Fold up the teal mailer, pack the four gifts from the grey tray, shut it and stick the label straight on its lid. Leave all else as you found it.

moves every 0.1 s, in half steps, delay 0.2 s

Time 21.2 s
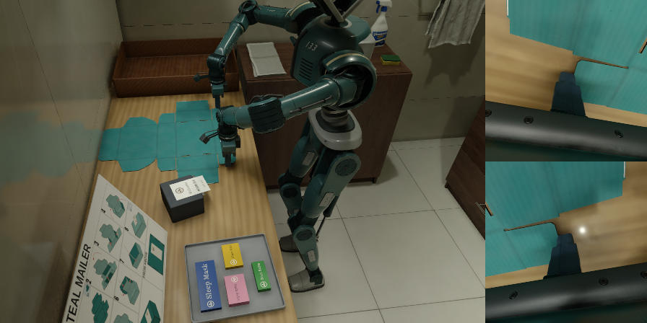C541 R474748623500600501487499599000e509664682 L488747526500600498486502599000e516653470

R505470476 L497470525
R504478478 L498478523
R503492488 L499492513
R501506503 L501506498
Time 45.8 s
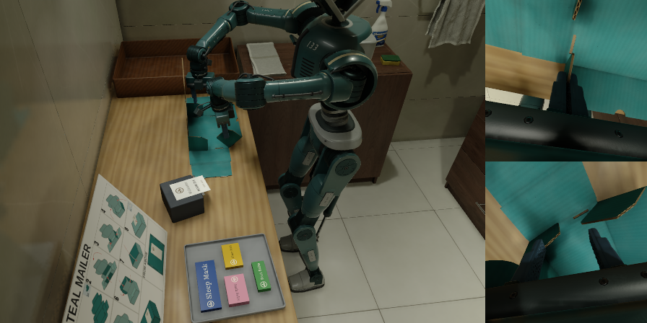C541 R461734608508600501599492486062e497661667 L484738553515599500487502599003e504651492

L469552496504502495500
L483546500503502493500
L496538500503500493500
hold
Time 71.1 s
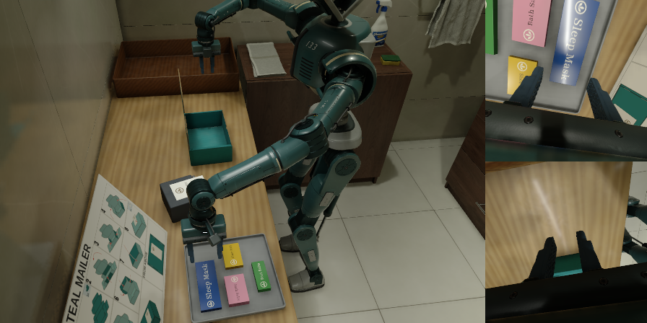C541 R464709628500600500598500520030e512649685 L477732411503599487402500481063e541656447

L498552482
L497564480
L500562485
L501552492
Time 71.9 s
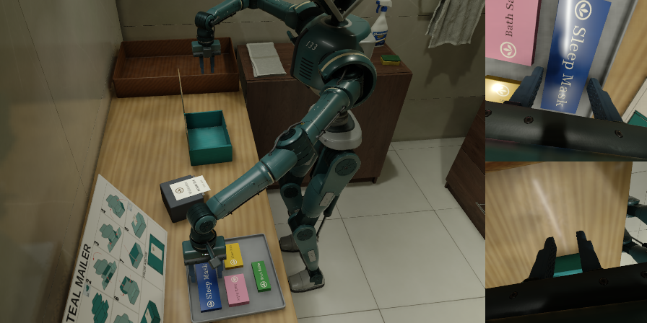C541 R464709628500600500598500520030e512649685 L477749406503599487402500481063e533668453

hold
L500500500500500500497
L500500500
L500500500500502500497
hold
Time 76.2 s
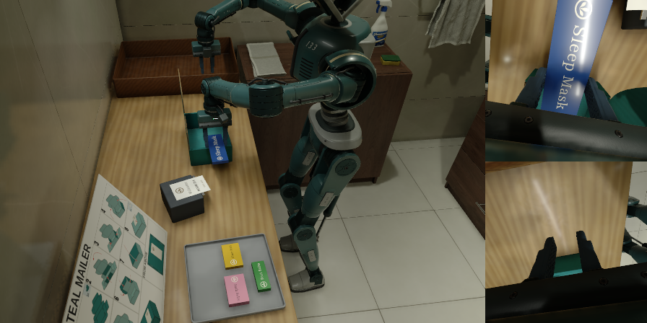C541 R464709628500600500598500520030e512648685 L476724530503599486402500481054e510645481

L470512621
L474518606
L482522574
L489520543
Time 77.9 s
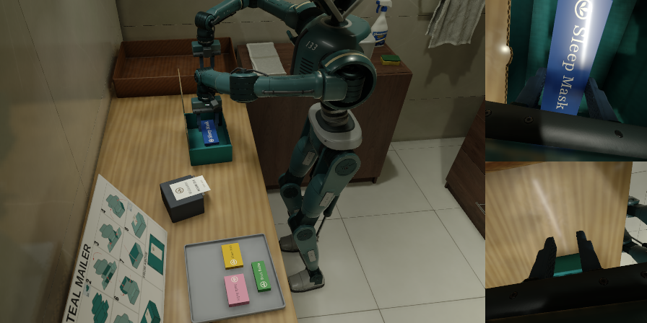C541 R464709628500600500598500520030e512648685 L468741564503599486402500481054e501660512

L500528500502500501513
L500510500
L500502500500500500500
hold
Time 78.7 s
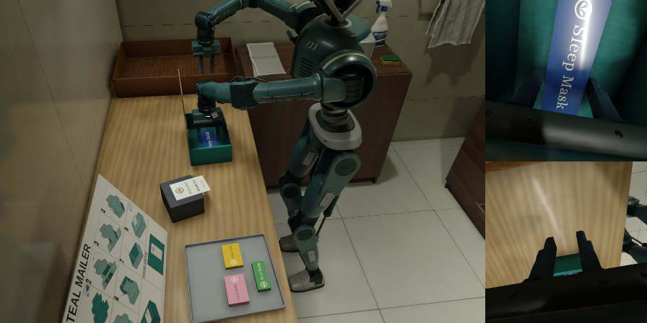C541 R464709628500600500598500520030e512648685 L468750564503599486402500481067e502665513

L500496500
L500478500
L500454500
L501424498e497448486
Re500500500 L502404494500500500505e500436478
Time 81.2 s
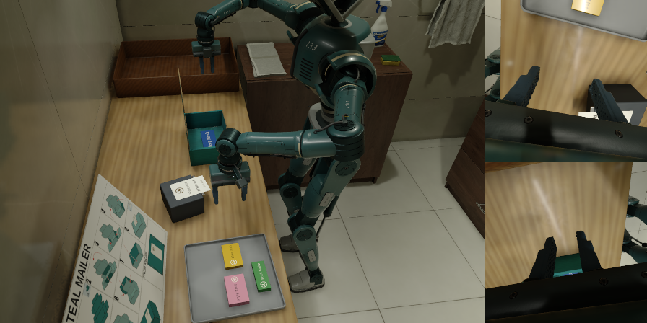C541 R464709628500600500598500520030e512648685 L492725451501600499402500482072e564652439

L506526402
L503518428
L499508463
hold
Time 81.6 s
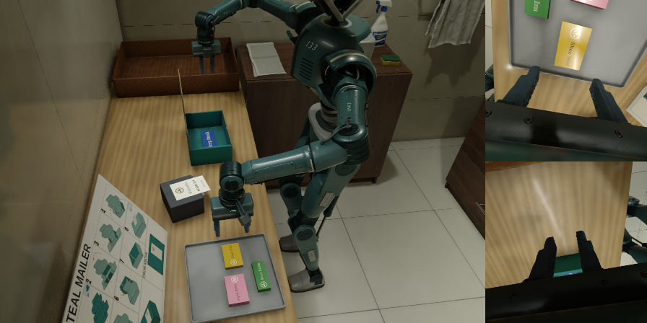C541 R464709628500600500598500520030e512648685 L494731428500600500402500482072e564653438

L500500500500500500500
hold
hold
L500514500
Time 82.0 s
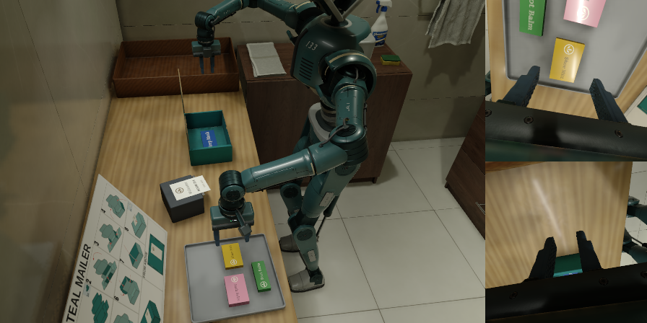C541 R464709628500600500598500520030e512648685 L494731425500600500402500482072e564653438

L499532502
L499554502
L499564502
L502562501
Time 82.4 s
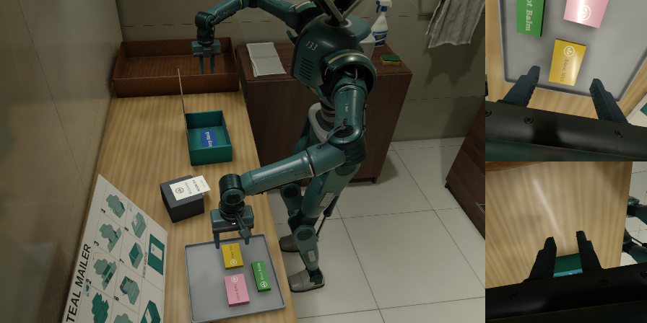C541 R464709628500600500598500520030e512648685 L494738425500600500402500482072e562655439

L502550501e483508504
L499536502e483504504
L498522499
L500512500
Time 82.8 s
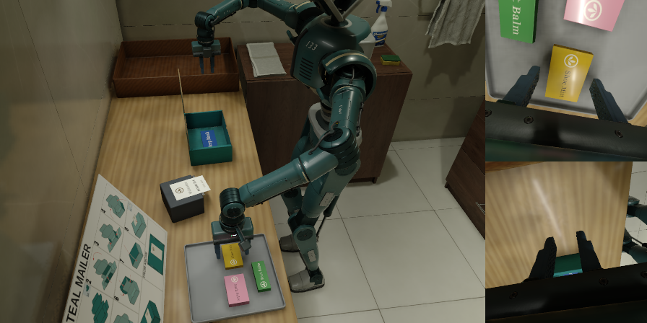C541 R464709628500600500598500520030e512648685 L494748425500600500402500482072e559657440

hold
hold
L500498500500500500497
hold
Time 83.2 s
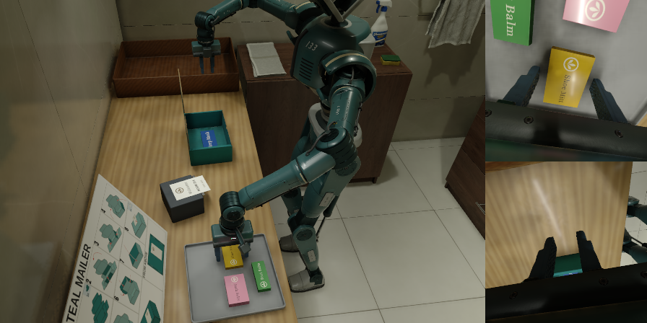C541 R464709628500600500598500520030e512648685 L494750425500600500402500482072e557658440

L500500500500500500497
hold
L500500500500500500497
hold
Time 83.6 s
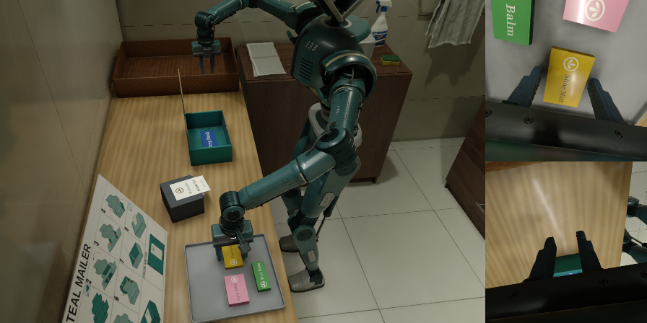C541 R464709628500600500598500520030e512648685 L494750425500600500402500482066e557658440

L500500500500500500497
hold
L500500500500500500497
hold
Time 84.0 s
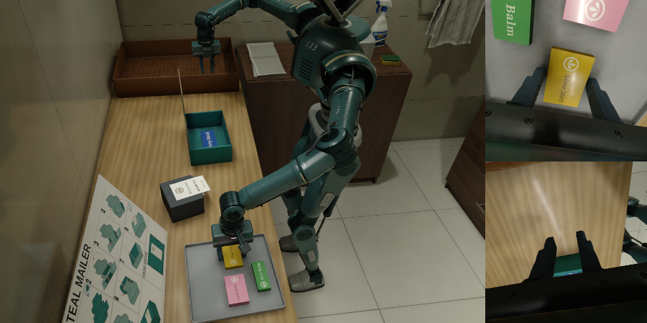C541 R464709628500600500598500520030e512648685 L494750425500600500402500482060e557658440

L500500500500500500497
hold
L500500500500500500497
hold
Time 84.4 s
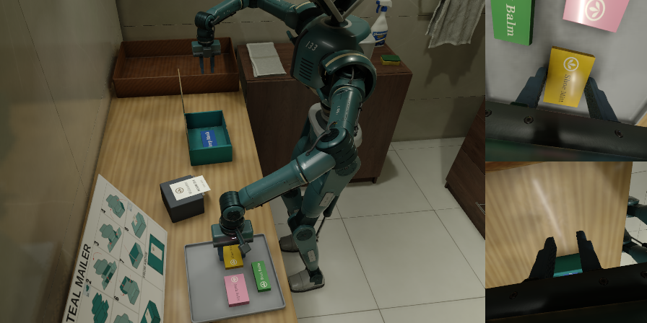C541 R464709628500600500598500520030e512648685 L494750425500600500402500482054e557658440

L500500500500500500497
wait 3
L500486500
L499470502
L499448513
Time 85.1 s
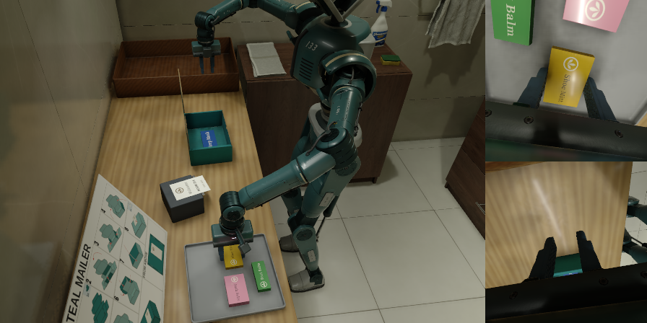C541 R464709628500600500598500520030e512648685 L494750425500600500402500482051e558657440

L499432530
L497428552
L494432575
L492440596
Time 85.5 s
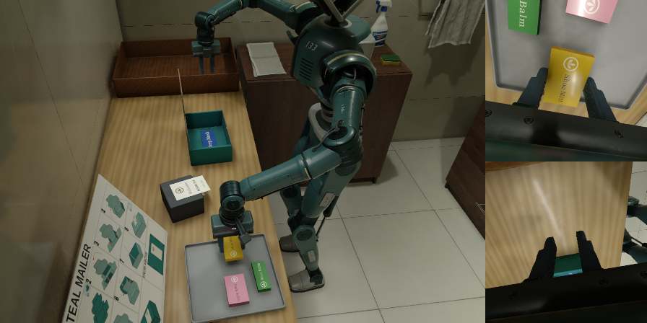C541 R464709628500600500598500520030e512648685 L494738429500600500402500482051e563654439

L494448609
L489460620e481478505
L484472627
L479484631
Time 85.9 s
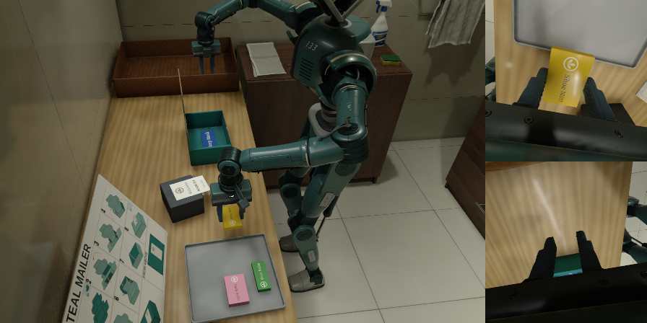C541 R464709628500600500598500520030e512648685 L492726450500600500402500482051e563651439

L475494634
L473500635
L474502636e408482543
L472500637e407482551
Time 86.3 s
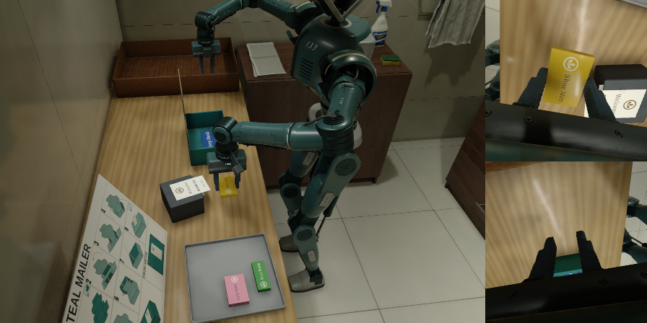C541 R464709628500600500598500520030e512648685 L488723477500600500402500482051e548648444

L470500636e405488561
L468504636e405494572
L467506633e407498584
L465508632e411504594
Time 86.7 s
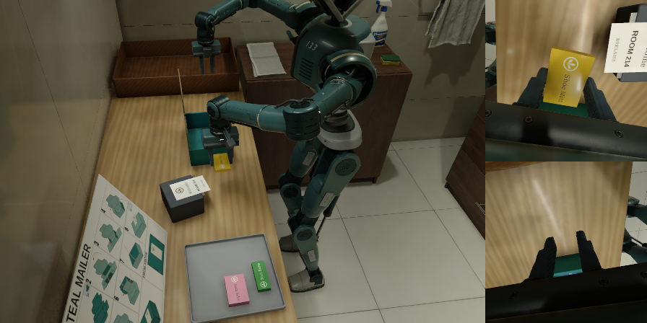C541 R464709628500600500598500520030e512648685 L483723502500600500402500482051e533645453

L463510632e423506597
L466516624
L472520609
L480522578
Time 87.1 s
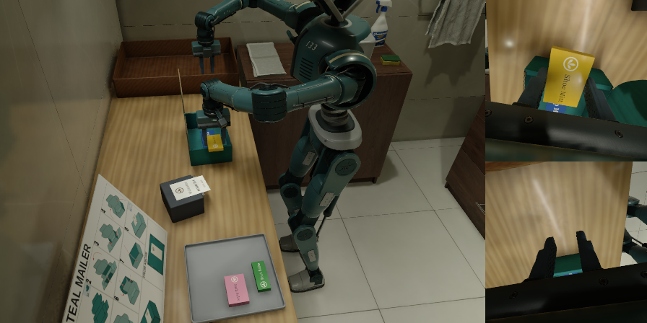C541 R464710628500600500598500520030e512648685 L475725534501600500402501482051e511646477

L488520547
L495514519
hold
hold
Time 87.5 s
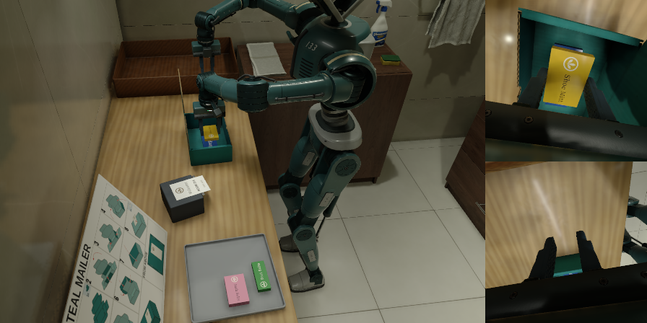C541 R464709628500600500598500520030e512648685 L471729548501600500402501481051e506649487

hold
hold
L501508498
L501522498
L500544500
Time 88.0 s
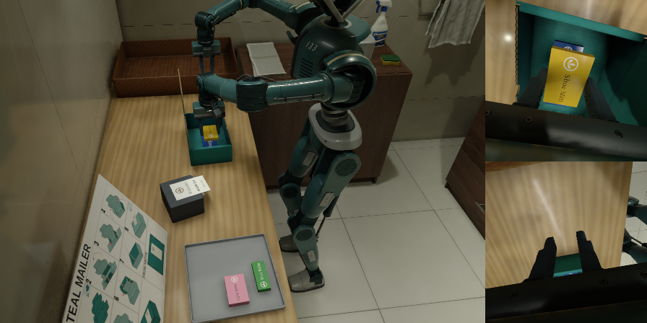C541 R464709628500600500598500520030e512648685 L471730548500600500402500482051e506650487

L500560500
L500564500
L500556500
L500540500
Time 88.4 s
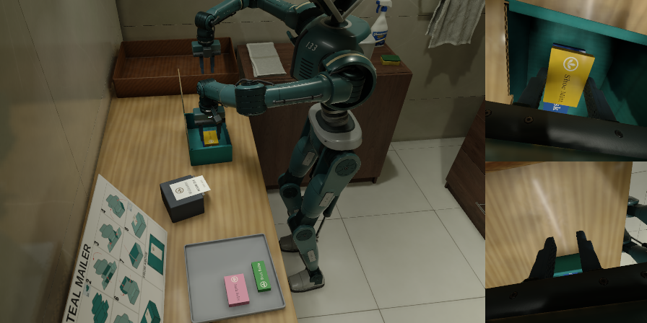C541 R464709628500600500598500520030e512648685 L471740548501600500402501482051e505656489

L500522500500500500513
L500508500
L500502500
hold
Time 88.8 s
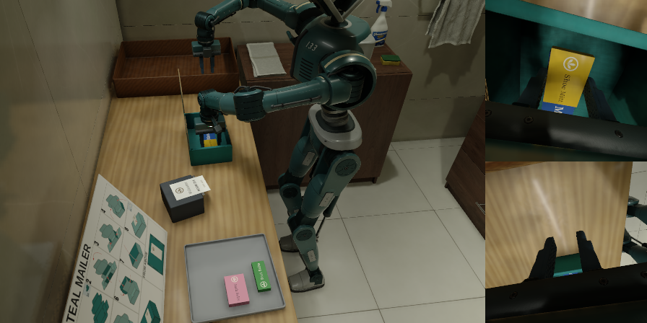C541 R464709628500600500598500520030e512648685 L471747548501600500402501482055e505659490

L500496500
L500478500
L500454500
L501424496
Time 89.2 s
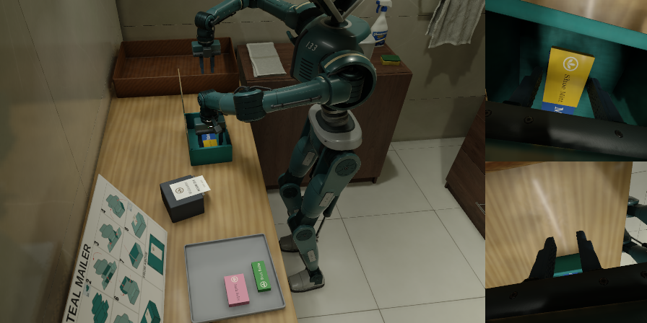C541 R464709628500600500598500520030e512648685 L471747548501600500402501482064e505659490

L505408487500498500497e513440473
L516422455
L527448420500500500497
L538470388
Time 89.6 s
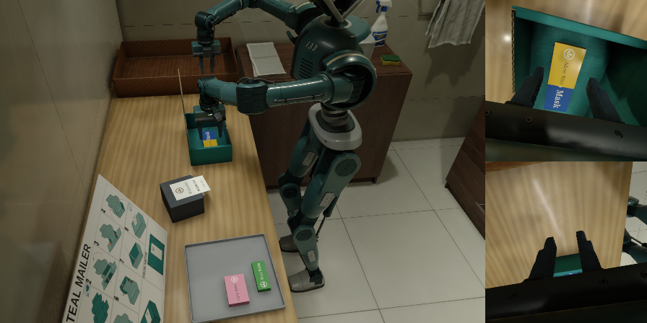C541 R464709628500600500598500520030e512648685 L472729544500600500402500481061e508648484

L543482373500500500497
L547488368
L547490368e592490407
L546492368
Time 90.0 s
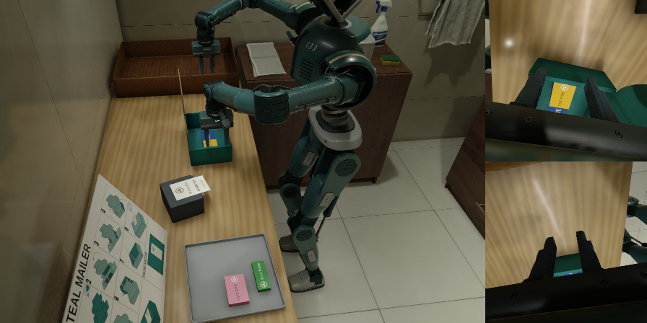C541 R464709628500600500598500520030e512648685 L481724519499600500402499481055e523645462

L544496367
L543500364
L542500366499500497497
L542498366
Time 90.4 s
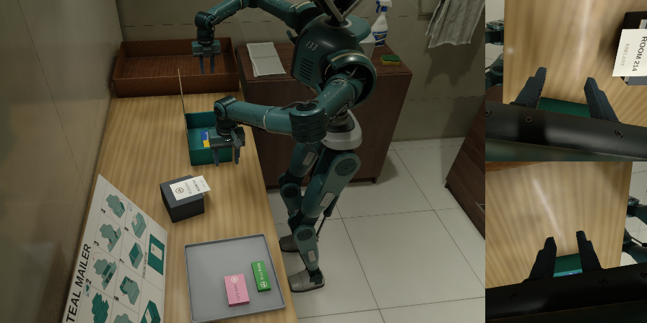C541 R464709628500600500598500520030e512648685 L490723492499600501402500481055e545646445

L542500366
L542504366
L539508369
L535514372
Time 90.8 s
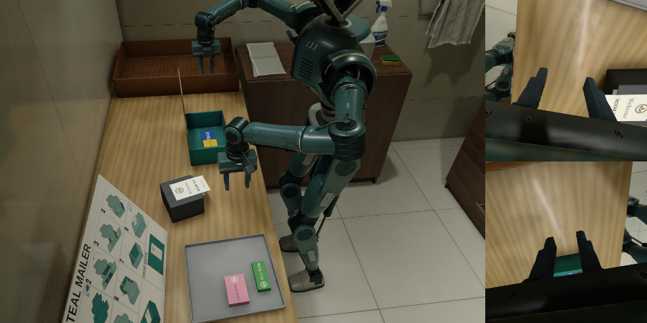C541 R464709628500600500598500520030e512648685 L499723464500600501402500481052e567652438

L535518374
L534518376
L532518375
L532520375
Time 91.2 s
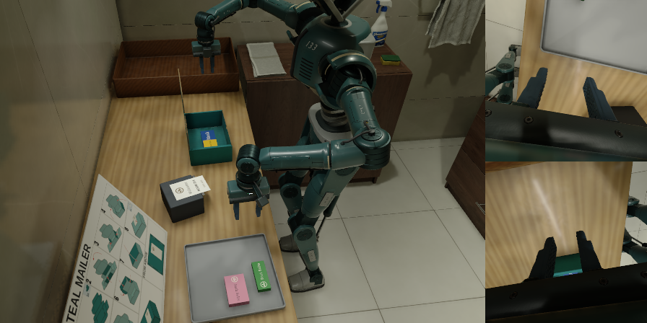C541 R464709628500600500598500520030e512648685 L506726440500600501402500481052e577655437

L532518379
L528516401
L519510430
L508506462
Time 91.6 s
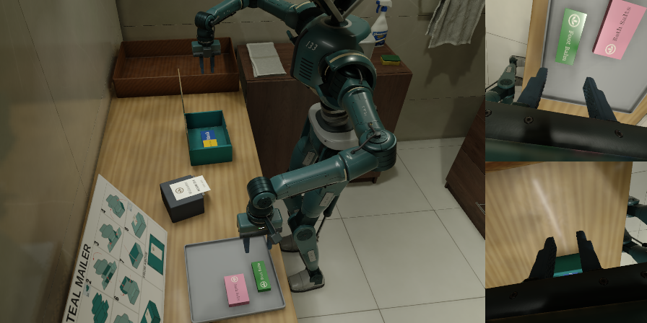C541 R464709628500600500598500520030e512648685 L513730413500600501402500481052e581656437

hold
hold
hold
hold
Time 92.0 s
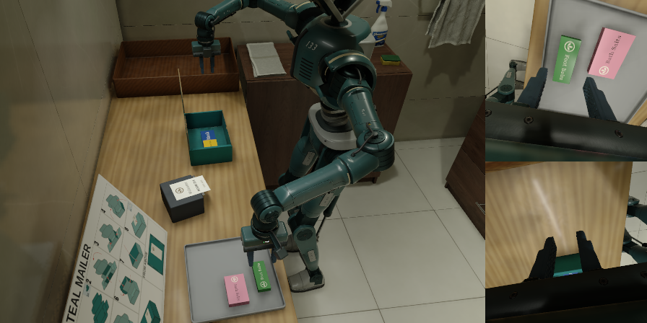C541 R464709628500600500598500520030e512648685 L515731408500600500402500481052e580656437

hold
hold
L499500502
hold
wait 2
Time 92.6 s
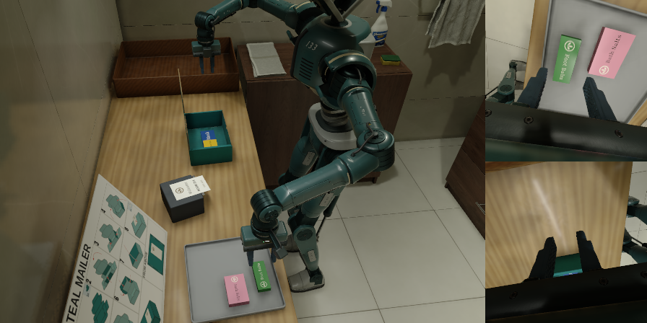C541 R464709628500600500598500520030e512648685 L514731408500600500402500481052e580656437

L500516500500502500497
L498534499
L498554499
L496566499
L497562501
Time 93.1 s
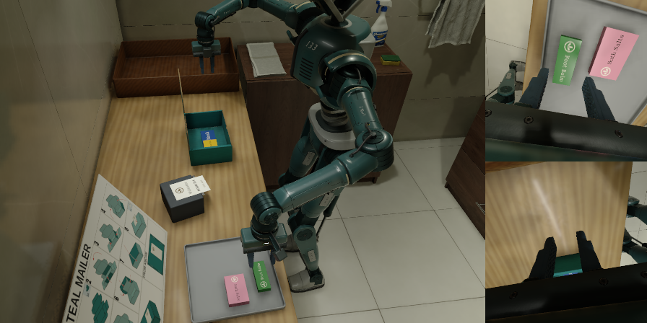C541 R464709628500600500598500520030e512648685 L514736408500600500402500482049e578657437

L498552499
L500536500
L500524500
hold
